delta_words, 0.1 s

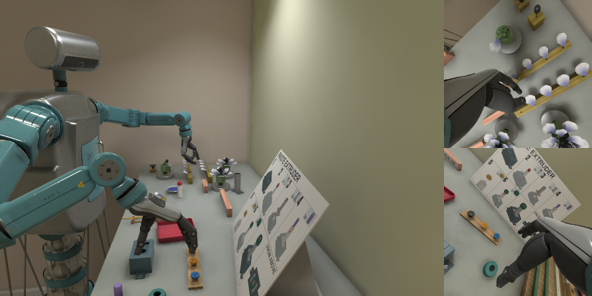R -126 364 574, 0 100 0, 99 0 17, 96, tips 15 -12 123, 21 106 124, 4 106 125. L -121 381 1417, 72 66 21, 63 -75 20, 0, tips 20 -48 121, 21 -76 126, 5 -35 77. Base. Camera 1356, 0 22 97, 100 -1 0

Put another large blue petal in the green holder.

R right 0 L right 11 down 26 away 1 cw 10t500501501i500500500m500500500
